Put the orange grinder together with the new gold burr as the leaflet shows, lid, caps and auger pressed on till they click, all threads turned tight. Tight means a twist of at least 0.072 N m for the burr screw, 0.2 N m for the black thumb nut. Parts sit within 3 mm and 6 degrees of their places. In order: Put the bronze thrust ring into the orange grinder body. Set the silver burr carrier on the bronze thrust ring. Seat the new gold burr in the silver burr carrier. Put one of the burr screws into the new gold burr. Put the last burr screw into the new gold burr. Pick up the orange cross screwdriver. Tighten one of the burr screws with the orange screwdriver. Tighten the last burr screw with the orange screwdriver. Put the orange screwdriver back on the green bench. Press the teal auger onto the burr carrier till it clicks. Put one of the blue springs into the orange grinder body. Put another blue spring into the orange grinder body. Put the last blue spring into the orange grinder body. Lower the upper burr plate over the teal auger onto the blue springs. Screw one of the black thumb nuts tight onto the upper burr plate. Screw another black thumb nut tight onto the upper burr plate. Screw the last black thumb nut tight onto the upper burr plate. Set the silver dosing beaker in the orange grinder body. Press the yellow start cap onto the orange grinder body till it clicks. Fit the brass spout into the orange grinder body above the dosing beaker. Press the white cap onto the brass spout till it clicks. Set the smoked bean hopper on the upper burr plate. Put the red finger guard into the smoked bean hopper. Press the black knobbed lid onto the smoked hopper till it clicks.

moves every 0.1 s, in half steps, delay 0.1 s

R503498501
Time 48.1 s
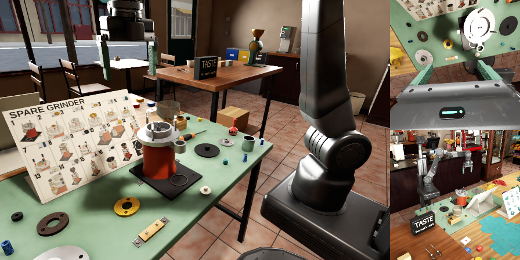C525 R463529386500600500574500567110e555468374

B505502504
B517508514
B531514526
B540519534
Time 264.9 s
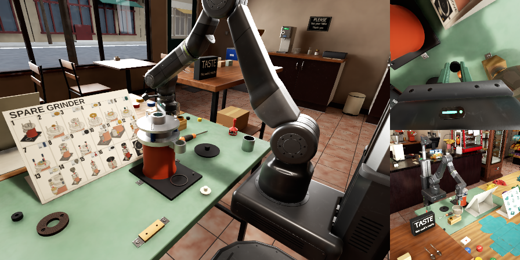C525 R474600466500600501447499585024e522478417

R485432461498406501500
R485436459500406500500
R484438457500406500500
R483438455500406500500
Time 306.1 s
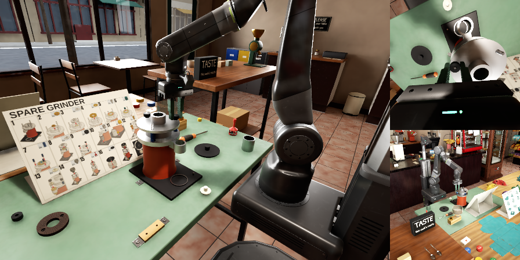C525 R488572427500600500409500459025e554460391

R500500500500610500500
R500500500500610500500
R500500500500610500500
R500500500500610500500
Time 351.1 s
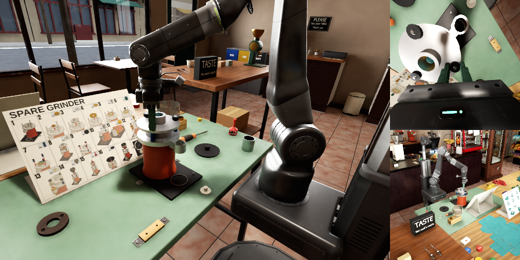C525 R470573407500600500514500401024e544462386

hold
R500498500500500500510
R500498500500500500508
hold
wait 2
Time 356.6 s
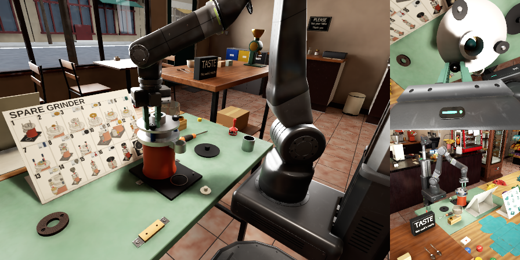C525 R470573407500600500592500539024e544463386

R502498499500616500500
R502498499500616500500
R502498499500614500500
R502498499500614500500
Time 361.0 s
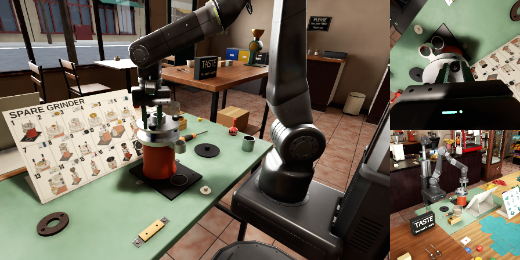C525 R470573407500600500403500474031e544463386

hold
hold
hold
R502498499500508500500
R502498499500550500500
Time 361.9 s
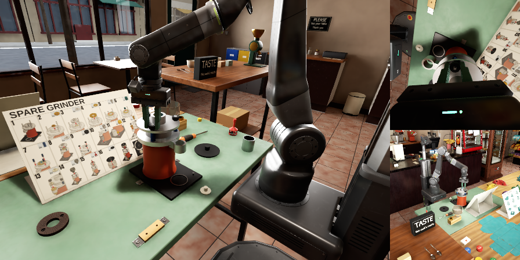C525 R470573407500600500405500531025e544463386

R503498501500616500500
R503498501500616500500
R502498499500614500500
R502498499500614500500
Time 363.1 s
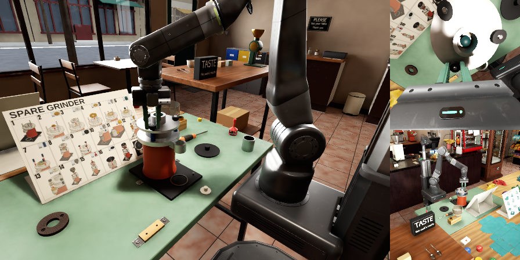C525 R470574407500600500598500518025e544463386

R502498499500616500500
R502498499500616500500
R502498499500618500500
R502498499500618500500
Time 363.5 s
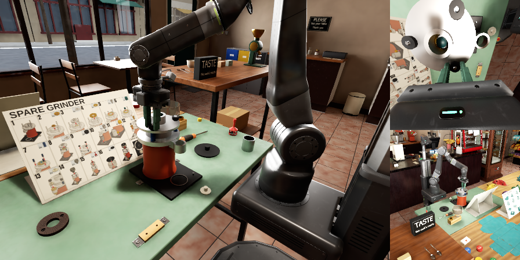C525 R470573407500600500570500428025e544463386

R503498501500610500500
R503498501500570500500
R502498499500526500500
hold
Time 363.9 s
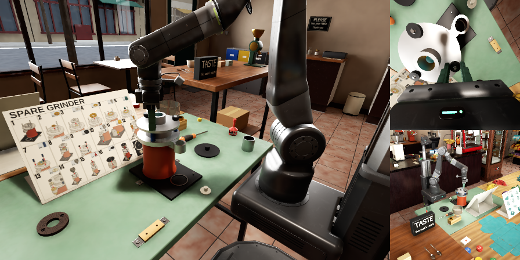C525 R470573407500600500516500401025e544463386

hold
R502498499500502500517
hold
hold
hold
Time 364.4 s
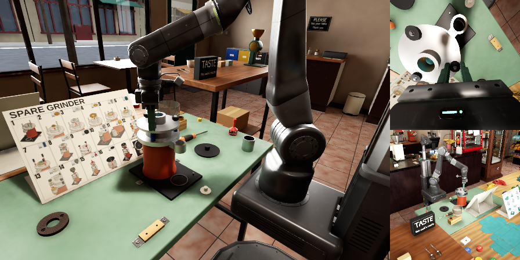C525 R470573407501600500513500401028e544463386

hold
R503500501
R503496501
R503480501
R503460501
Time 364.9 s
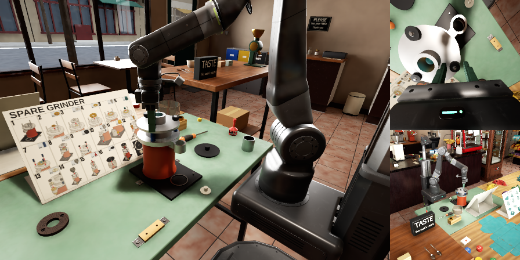C525 R470573407501600500513500401041e544463386

R514442508499494503500
R529434519498484507500
R558458540498468511500
R586490558497456514500
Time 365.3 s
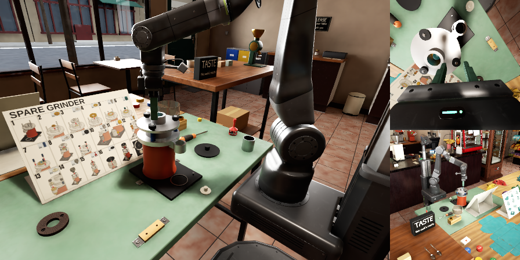C525 R473562409498600499519500402041e553460386

R597510564493448515500
R596520562489442517500
R596526562487436518500
R595528560487432516500
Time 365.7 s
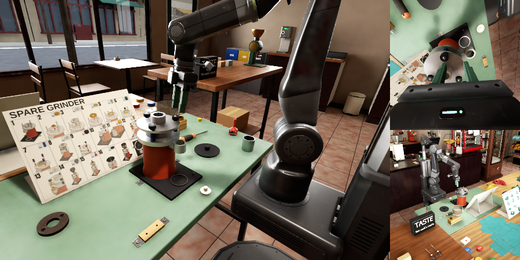C525 R493563422487599491554499416041e569458387

R596530558484430515500
R596534558481428511500
R599536559478428508500
R601538558477426507500
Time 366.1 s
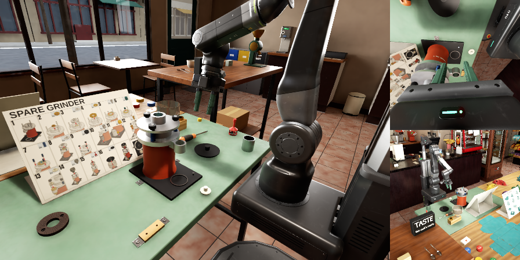C525 R514569435485595471589500455041e568458392

R603540558475426503500
R603542558476426498500
R603544559477428496500
R604546561478432491500
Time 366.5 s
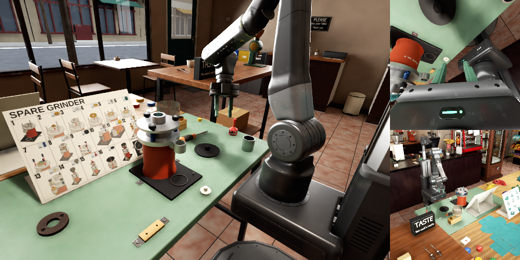C525 R536578448503587451600501508041e558463413

R602548562481434488500
R600550561482438487500
R595556559487444488500
R584558554489450489500
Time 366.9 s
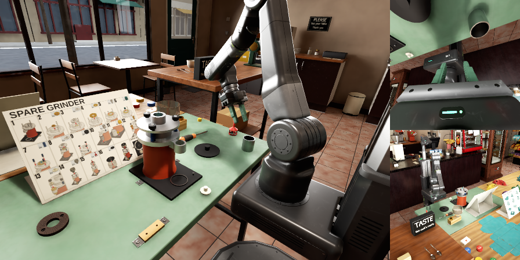C525 R559588461534577446584501554041e551473433

R560552540492462490500
R534544523496476491500
R514526510500486496500
hold
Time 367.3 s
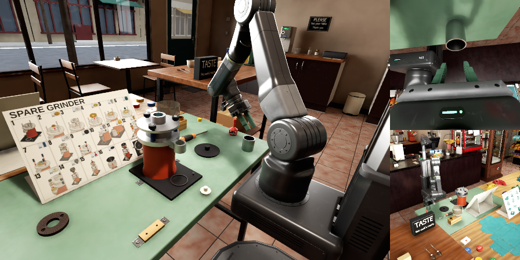C525 R572600470553571453566501575041e548482446

hold
hold
hold
hold
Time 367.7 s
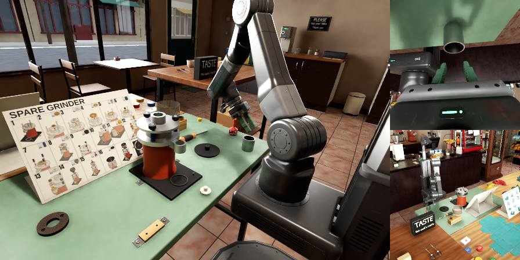C525 R573601470554571455564500577041e547482447

R499500498
hold
hold
hold
R501498497500500500535
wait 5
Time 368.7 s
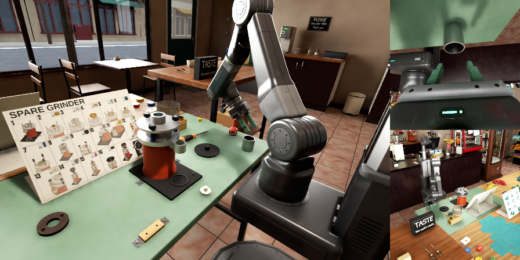C525 R573601470554571455564500577069e547482447

hold
hold
R501512497
R502534499
R502550499499500498500
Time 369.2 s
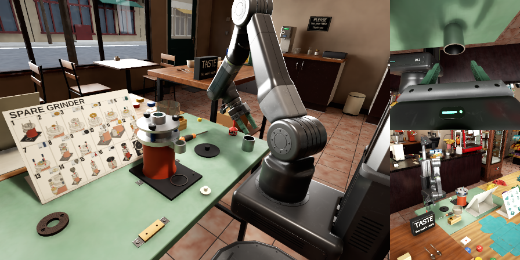C525 R573605470554571455564500577076e546485449

R502554499
R499550498
R499542498
R499528498
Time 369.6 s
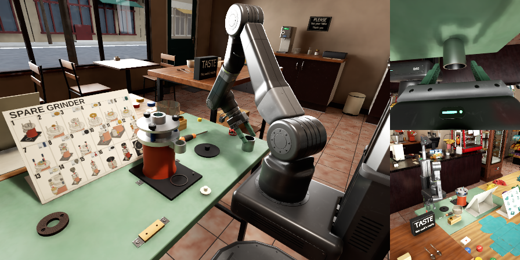C525 R573615471555570454564500577076e544491455

hold
R501500497
hold
hold
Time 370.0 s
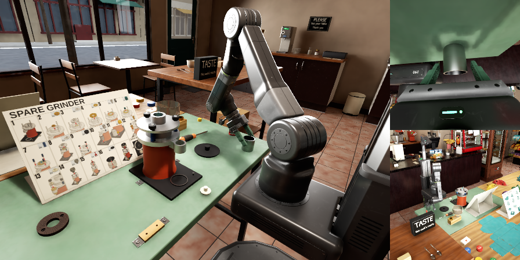C525 R573617470555570455564500577076e543493457

R499498498500500500460
R501498497500500500460
R501500497500500500460
hold
R499498498502500499460
R499498498502500499460
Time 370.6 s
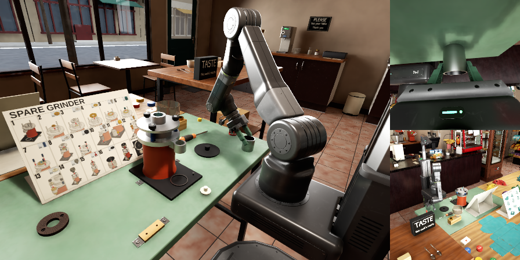C525 R573617470555570454564500577055e542493457

R501498497500500500490
R501498497501500502490
R501488497501500502490
R501470497500500500500
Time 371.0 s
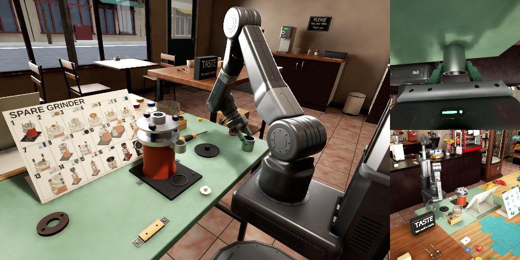C525 R573616470554571455564500577055e543492456

R492458484500490500500
R474454459500472500500
R459458436499454498500
R450470423499442498500
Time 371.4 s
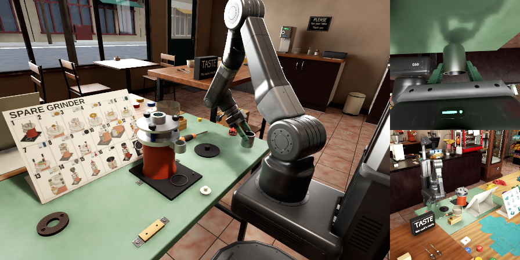C525 R569608465560571463552500585055e541486448

R445480416500436500500
R441484415501430502500
R439488418498426501500
R438492419498424501500
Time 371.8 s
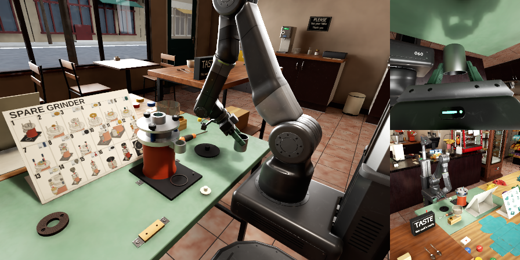C525 R556604447571570499503499600055e529477424

R436494421498424501500
R434496422498422501500
R431498423498420501500
R426500421498418501500
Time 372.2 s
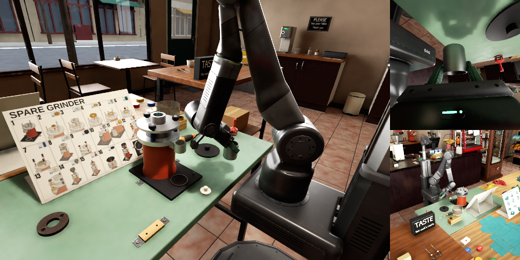C525 R542603430560570539446500584055e521473395

R420500419498418501500
R418502418498420501500
R413504417498422501500
R412506418498426501500
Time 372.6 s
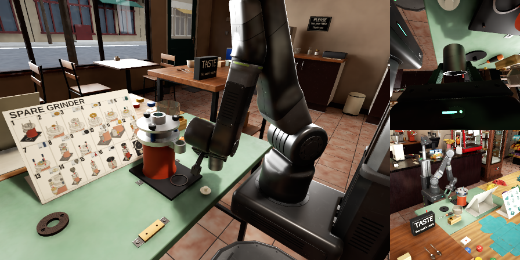C525 R524603412526570566407500536055e524473368

R408510421498430501500
R403514430498436501500
R407516452498446501500
R427518493499460503500
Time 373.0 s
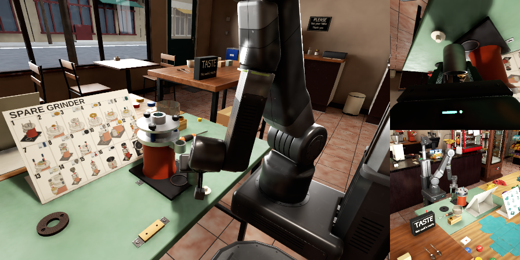C525 R504605395491571570401501486055e526475355

R451518529499476503500
R470518545498490501500
R482514548
R487510545
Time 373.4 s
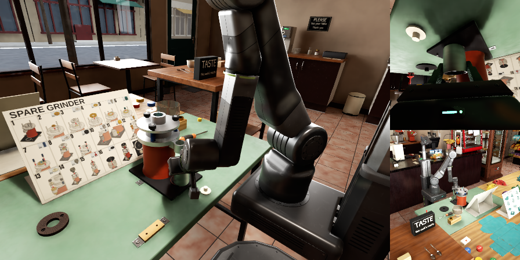C525 R494609401480571567404500471055e518478361

R492508535
R496504518
hold
hold
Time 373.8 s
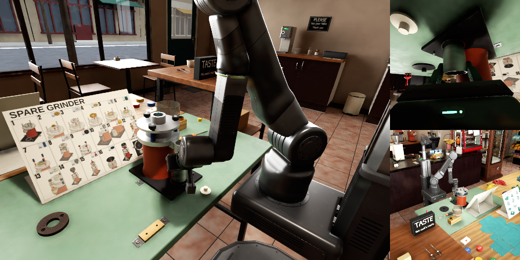C525 R493611407480571567404500471055e513480369

hold
hold
R503498501
R503498503
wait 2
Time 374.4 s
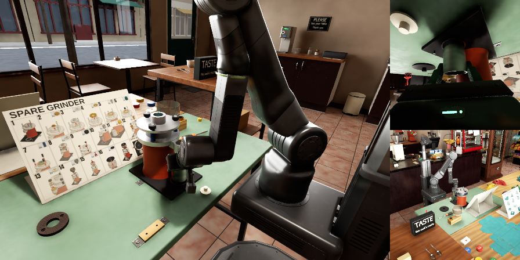C525 R493611407480571567404500471055e513479369

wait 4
R501504502502498499500
R501510502
R503512501
R503512501
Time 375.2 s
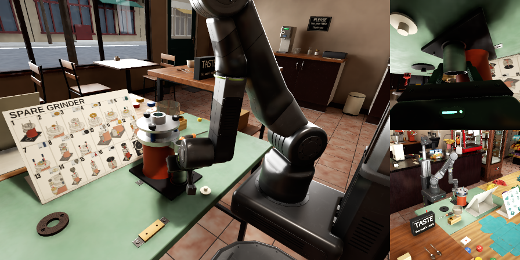C525 R493612407479570568404500470055e511481369

R503510501
R501506502
hold
hold
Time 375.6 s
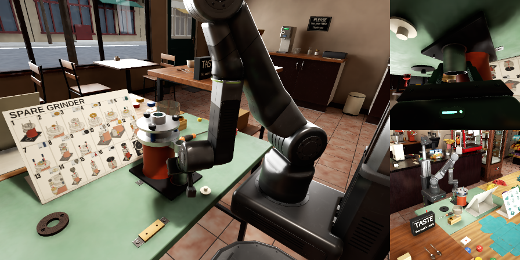C525 R493614407479570568404500470055e509483369

R503500501498500501513
hold
R502500499500500500500
hold
R501500502
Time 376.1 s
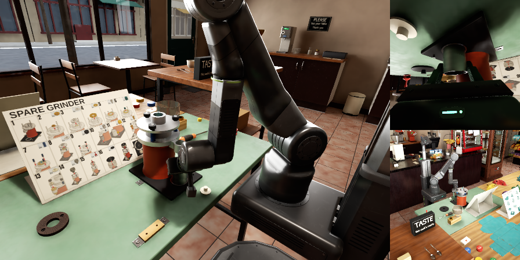C525 R493614407479571568404500470067e509483369

hold
R502498499
R506486487
R510474475
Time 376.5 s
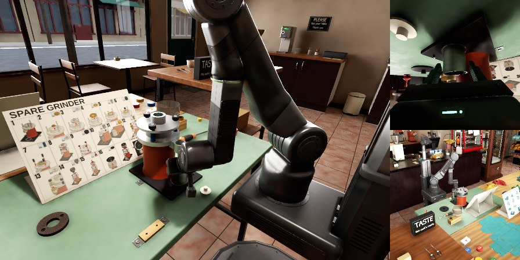C525 R493614407479571568404500470068e509483369

R512466470
R512464470
R511464468
R515466467500502500500
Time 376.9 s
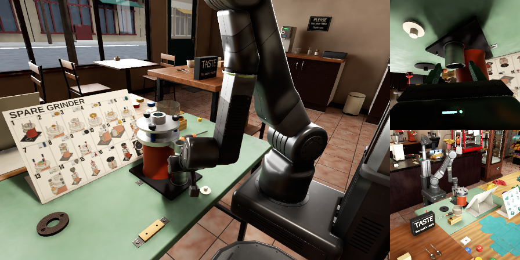C525 R495608401479571568405500470068e519477363

R538470464500508500500
R563472468497514499500
R582470501497520499500
R592470545497524499500
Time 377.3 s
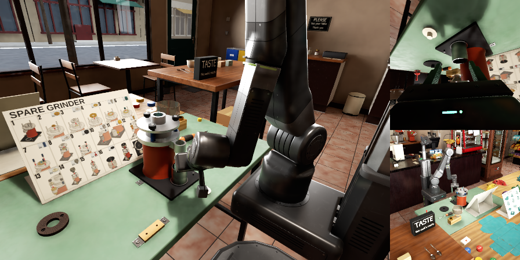C525 R503601393483571568403500475068e533471357

R580478583496528500500
R561486601496530500500
R534492575497522499500
R514496531
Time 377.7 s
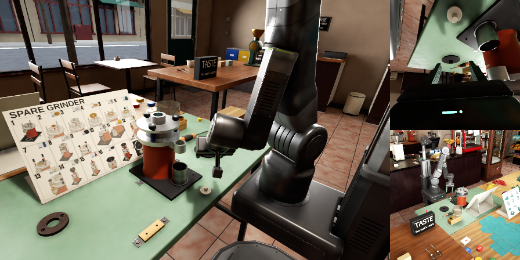C525 R520596408497573568400500495068e542465368

hold
R500500500
hold
hold
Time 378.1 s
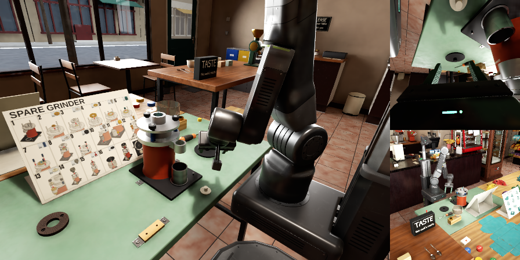C525 R521596412499574568400500499068e542464371

R500500522494506500478
R498502546485510501500
R499504566479514501500
R500504579475518503500
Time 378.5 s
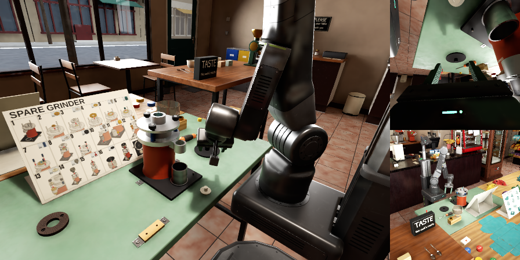C525 R521596416502577564400500503066e543463376

R498502591474522504500
R499502599472526504500
R496502604476530505500
R495502611487532505500
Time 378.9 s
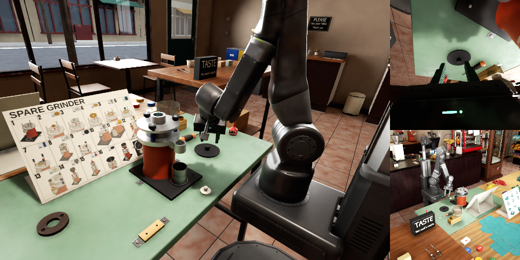C525 R521597436509589545402500520046e547462392

R495502613494534502500
R498502614498536501500
R497502612498538501500
R497504612498540501500
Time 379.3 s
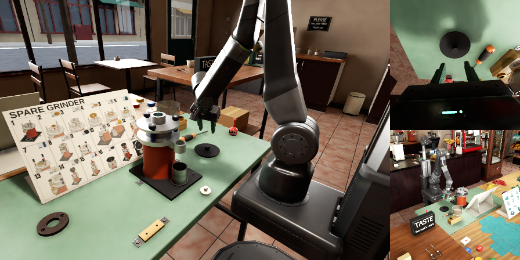C525 R520598460517592535410500544046e542466406

R495504613499540503500
R495506613499538503500
R495506613500538500500
R495506613500540500500
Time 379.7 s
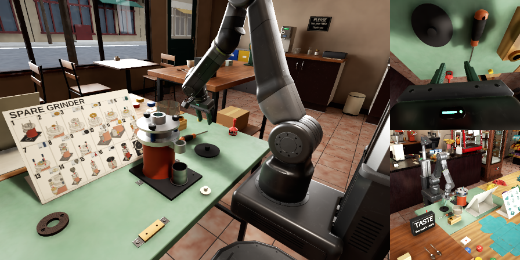C525 R519599485525593526427500568046e536473422

R495508611499540503500
R495510611501538502500
R496510610503536497500
R496510610505534492500
